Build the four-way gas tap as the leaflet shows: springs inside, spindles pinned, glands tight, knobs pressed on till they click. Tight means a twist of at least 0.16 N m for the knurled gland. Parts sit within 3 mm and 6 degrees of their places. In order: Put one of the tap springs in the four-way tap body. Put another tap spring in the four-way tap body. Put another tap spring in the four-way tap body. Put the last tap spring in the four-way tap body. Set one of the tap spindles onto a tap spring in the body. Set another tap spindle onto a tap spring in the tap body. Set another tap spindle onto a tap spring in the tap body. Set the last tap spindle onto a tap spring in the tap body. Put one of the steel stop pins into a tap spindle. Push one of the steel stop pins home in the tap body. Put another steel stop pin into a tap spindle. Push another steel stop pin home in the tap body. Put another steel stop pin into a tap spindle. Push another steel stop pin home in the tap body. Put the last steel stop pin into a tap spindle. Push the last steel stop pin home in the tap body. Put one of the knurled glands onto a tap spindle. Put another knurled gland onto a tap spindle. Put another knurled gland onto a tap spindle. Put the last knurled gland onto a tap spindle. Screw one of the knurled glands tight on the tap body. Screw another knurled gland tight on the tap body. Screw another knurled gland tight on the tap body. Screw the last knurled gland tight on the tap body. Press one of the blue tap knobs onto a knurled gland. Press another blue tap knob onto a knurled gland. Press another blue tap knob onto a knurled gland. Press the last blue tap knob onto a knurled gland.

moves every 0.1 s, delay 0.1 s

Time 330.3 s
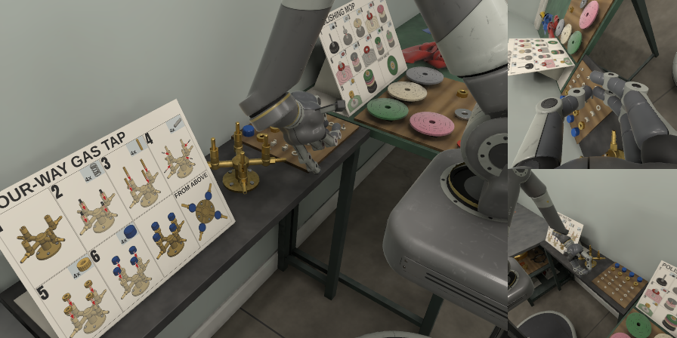C537 R542642477547563561502569428000t500488675i530504676m500511678r470595676e549509418

R490493489498511515500
R490493489497511515500
R489494489496511515500
R488495489496511514500
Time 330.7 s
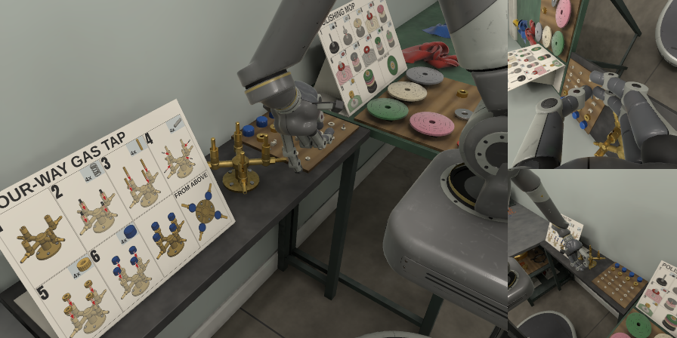C537 R538639471541576551474563427000t500488675i530504676m500510678r470595676e558504415

R487495488497511514500
R488494488497511514500
R488494488496511514500
R488495489496512514500
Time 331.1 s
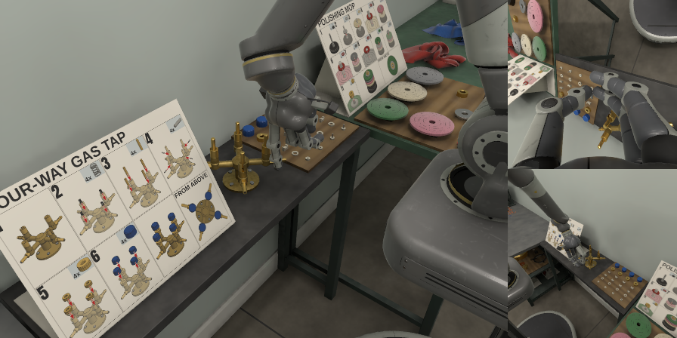C537 R531637466531586541449552431000t500488675i530504676m500510678r470595676e565500412

R487495489496512514500
R486496488495512514500
R486496488495513513500
R486497488495513513500m500491496r500499501
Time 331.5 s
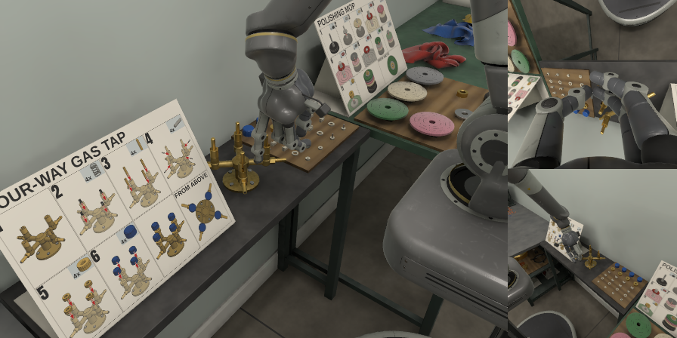C537 R525635460519593531427535441000t500488675i530504676m500510678r470595676e571497409

R486497488495513513500
R486498489495513512500
R485500491495514511500
R485502492495515511500
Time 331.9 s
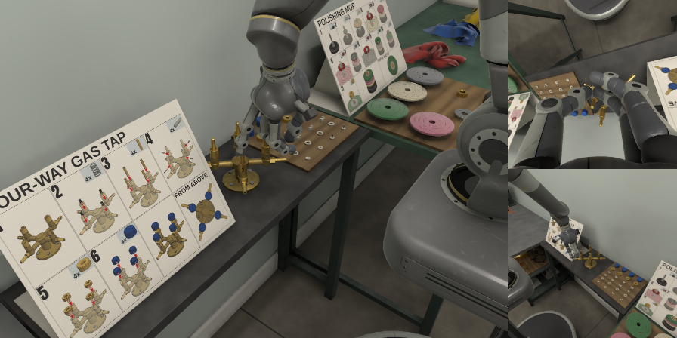C537 R518634455507597522411516457000t500488675i530504676m500510678r470595677e574496408

R483505493496515510500
R480508495497516509500
R477510496497516508500
R477511497497516507500
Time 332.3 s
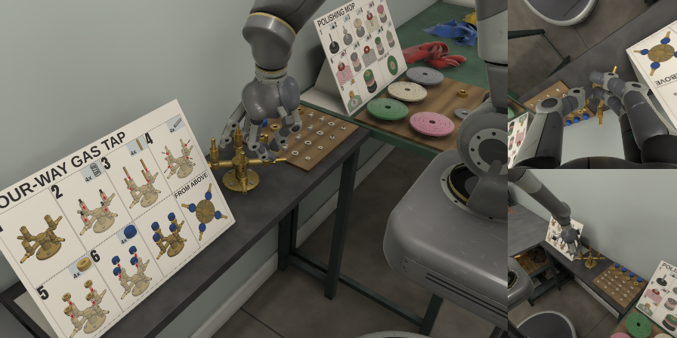C537 R509637452498599516402501480000t500488675i530504676m500510678r470595677e571498411

R480511498498515506500
R483510499499512505500
R490506500500507503500
hold
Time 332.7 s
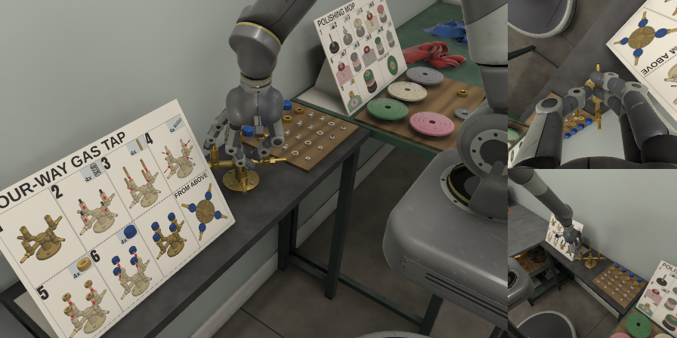C537 R501642452494599515400495498000t500488675i530504676m500510678r470595677e565500414

hold
R501500500
hold
R496502500500502501500
